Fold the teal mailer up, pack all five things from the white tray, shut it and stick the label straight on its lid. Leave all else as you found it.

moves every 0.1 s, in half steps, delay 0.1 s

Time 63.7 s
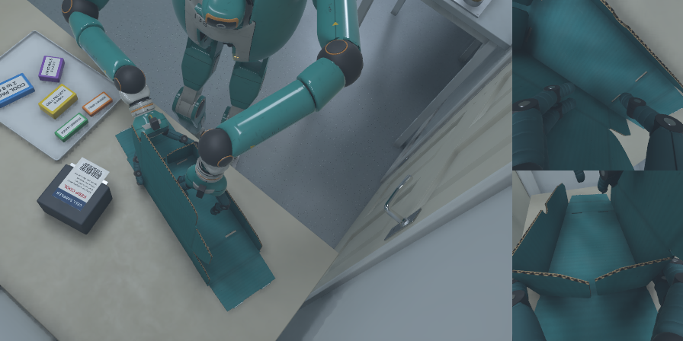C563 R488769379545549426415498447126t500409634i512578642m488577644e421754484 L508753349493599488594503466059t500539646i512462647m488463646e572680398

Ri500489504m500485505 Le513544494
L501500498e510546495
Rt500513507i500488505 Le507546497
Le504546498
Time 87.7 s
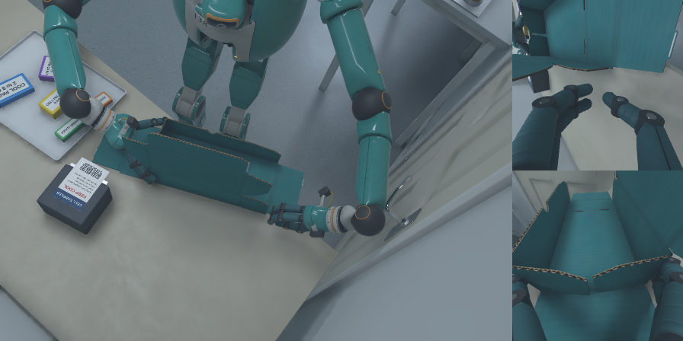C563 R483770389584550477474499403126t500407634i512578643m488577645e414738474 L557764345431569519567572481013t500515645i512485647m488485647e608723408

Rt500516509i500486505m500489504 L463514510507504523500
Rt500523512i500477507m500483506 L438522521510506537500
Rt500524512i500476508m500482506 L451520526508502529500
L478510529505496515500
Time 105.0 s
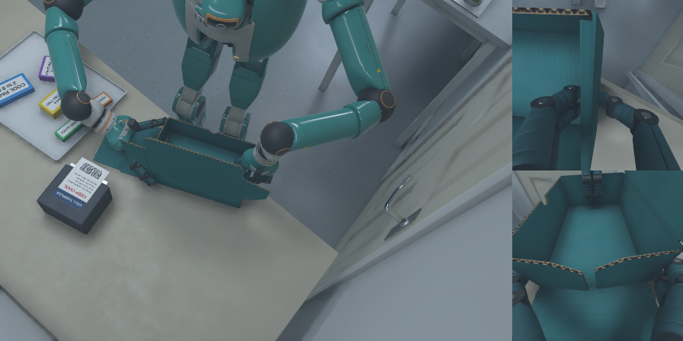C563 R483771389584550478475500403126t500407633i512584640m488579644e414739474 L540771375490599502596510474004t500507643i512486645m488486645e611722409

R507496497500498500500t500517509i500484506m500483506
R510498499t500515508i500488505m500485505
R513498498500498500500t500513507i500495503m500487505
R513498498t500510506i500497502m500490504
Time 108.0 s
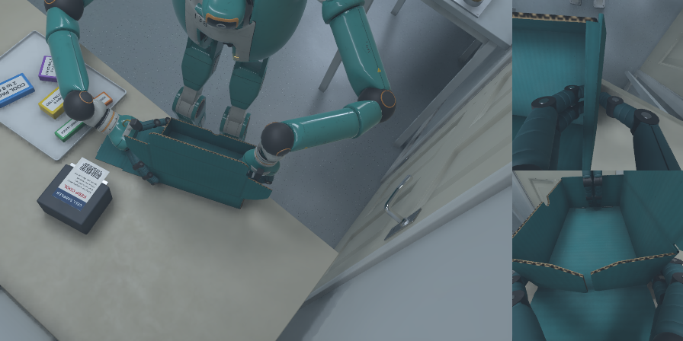C563 R484771389584550478474500403126t500406633i512579643m488575645e415739474 L541771375491600502596510474004t500508644i512488644m488487645e611722409

R507498497500508500500t500525513
Rt500523512i500490504m500484505
R508498495t500520511i500493503m500487504
Rt500519511i500496502m500489504
Rt500517510i500497501m500491503
Rt500516509i500498501m500493503 L493498503502504501500t500486493i500506497m500508496
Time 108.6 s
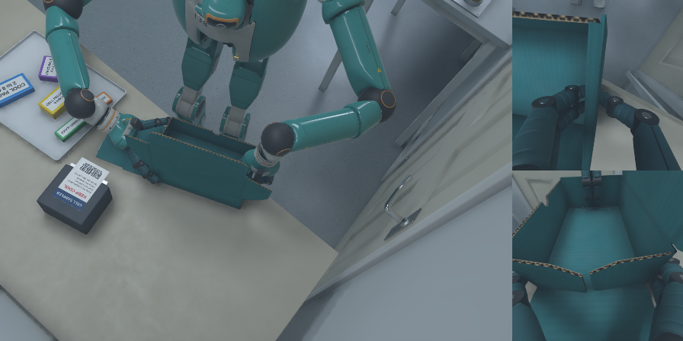C563 R484771390583550477473501404126t500405632i512577644m488574646e414739475 L541771375491600502596510474004t500508644i512488644m488487645e611722409

R504502498500502500500i500498501 L491496499500512496500t500496498i500502499m500502499
R501504498500500500500t500520511i500494503m500489504 L490494496496520491500t500501500i500499500m500499500
R501504498t500525512i500488504m500482505 L491492495496522488500t500502500i500498500m500497500
R503504499i500485506m500480506 L495492497494524487500t500502499i500497500m500496500
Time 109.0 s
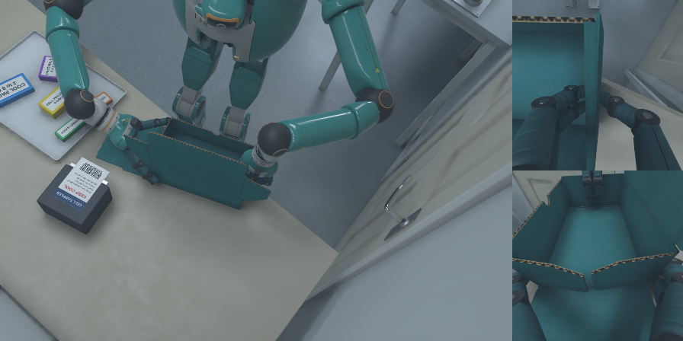C563 R484771390584550477473501404126t500407634i512580642m488577645e415739475 L540770374496600502593505465008t500512645i512487645m488487645e607721407

Rt500524511m500479506 L498490496494526487500t500503499i500496500m500494500
L499490497492526486500t500515499i500485501m500486501
R500504500 L498490496488526481500t500527499i500476501m500478502
L497490498482528475500t500525500i500471500e477472484
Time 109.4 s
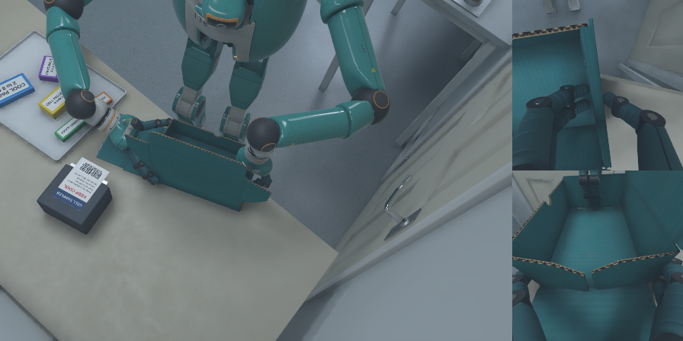C563 R485771389583550476473500404126t500408634i512579643m488576645e415740475 L540768373506600496585493447027t500521645i512476646m488478645e603718404

L496488500477528472500t500513501i500475499m500489501e475454480
L496486500474526470500i500482498m500496500e472448481
L496486500474526473500i500496500e470456484
L495488501476526474500t500499500i500507501e471460487
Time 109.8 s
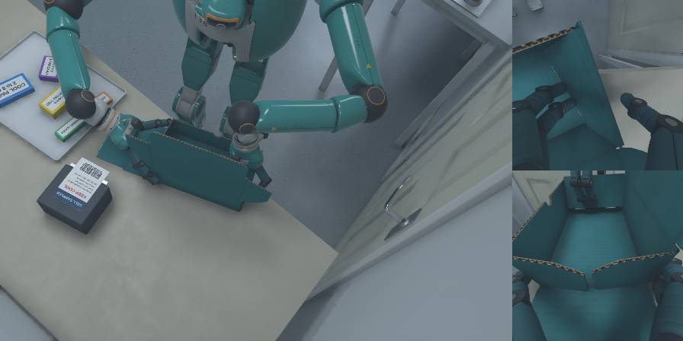C563 R485771389583550476473500404126t500408634i512579643m488576645e415740475 L539765372524594476568466435067t500539646i512449645m488463647e597708400

L495488501476524478500i500514502e476468490
L496486500478522482500i500515501e484470492
L498488499481522486500i500514500e489470495
L498488499485524491500i500512500e497476498
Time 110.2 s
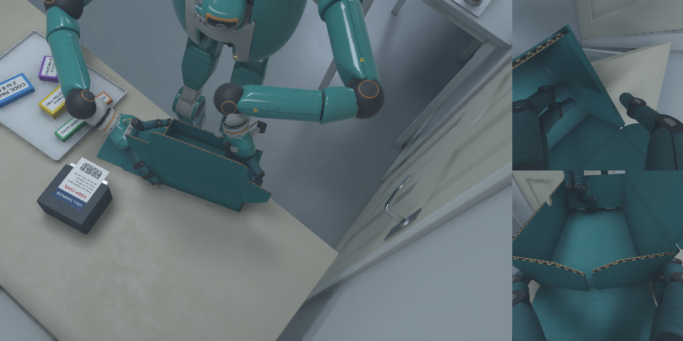C563 R485771389583550476472500404126t500408635i512579643m488576645e414740475 L538762372532583455548445432062t500539646i512458647m488463647e593701399

L499490497490526494500i500510500
L500492496495528497500
L499490495498530499500
L499492495503534499500i500506499
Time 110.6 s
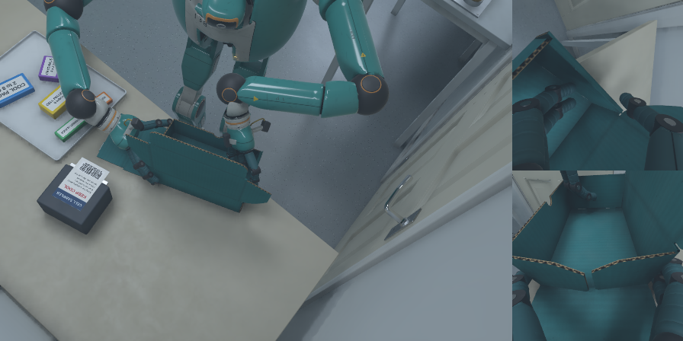C563 R485771389583550476472500404126t500408635i512579643m488576645e414740475 L537760371524579444532439428059t500539645i512463647m488463647e597698399

L499496495504536500500
L498500496504536500500i500505499
L497502498503534499500e538500511
Rt500522510i500485505m500478506 L497504498500528500500i500504499
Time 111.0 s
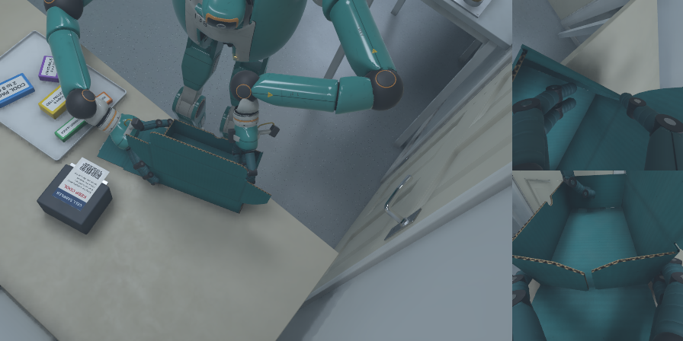C563 R485771389583550476472500404126t500409635i512579643m488576645e414740475 L536759371509581442512441420058t500539645i512465647m488463647e604696401

L499504497500514500500i500503500
Li500502500
L502508497i500501500
Rt500517509i500492504m500484506 L500514496i500499500
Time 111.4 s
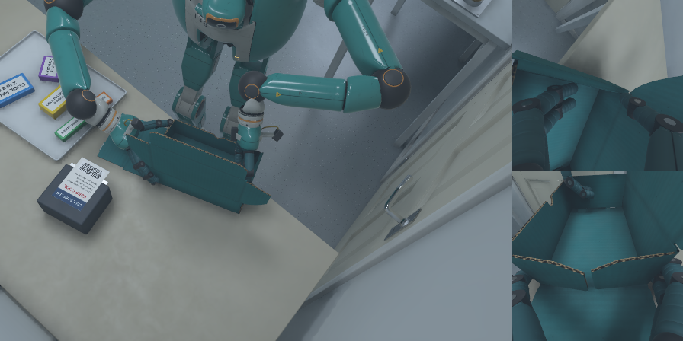C563 R485771389583550476472500404126t500408635i512577643m488576645e414740475 L535760371503581441504441419057t500539645i512466646m488463647e606696402

Rt500511506i500496502m500488504 L500518496
Rt500508504i500499501m500491503 L501516498i500498501
R497504501t500511506i500495503m500488505 L503514499i500497501
Rt500518509i500488505m500481506 L503516499i500497501
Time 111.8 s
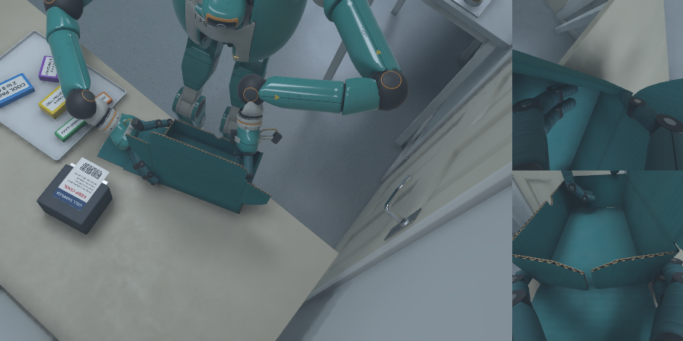C563 R485771389583550476472500404126t500408634i512580642m488577645e415740475 L535762371503581441504441420058t500539645i512466646m488463647e606698402

Rt500521510i500484506m500478507 L503518499t500499500i500497500
Rt500522510i500483506m500477507 L503520499t500498500i500497500
Ri500485505 L504518498t500496500i500497500
L504516498504500500500t500498500i500501500
